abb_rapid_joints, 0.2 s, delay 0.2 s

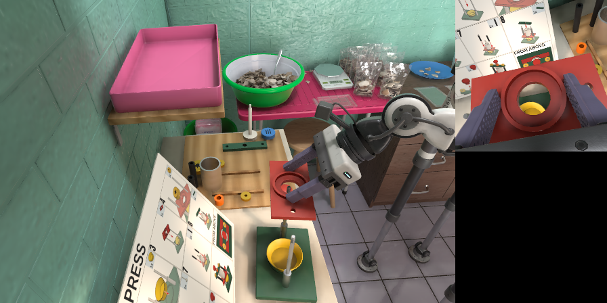R joints -87 96 77 132 103 55 -36, 722 70 243, 70 -22 -68, -30 -95 -1, 70. Torso joints 608. Base. Camera 919 444 678, -15 -74 -65, -97 23 -5
MoveAbsJ [-86.7,96.4,77.3,131.8,102.6,55.0,-35.7], vmax, fine, tool0;
g_MoveTo 70.3;
Set_torso [607.6];
Set_base [0.0,0.0,0.0];

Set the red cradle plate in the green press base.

MoveAbsJ [-88.9,94.2,79.4,128.2,101.1,53.0,-28.4], vmax, fine, tool0;
g_MoveTo 61.3;
Set_base [0.2,0.2,0.0];
